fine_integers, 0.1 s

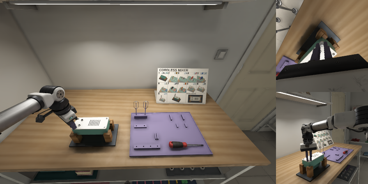R 674 240 140, 0 0 -100, 74 67 0, 14. Base. Camera 255 -21 628, 78 -19 -60, -24 -97 0
67357,24027,13980,12689,28700,37,1359,0,0,0

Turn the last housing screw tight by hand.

67332,23930,13980,12689,28700,40,0,3,-2,0
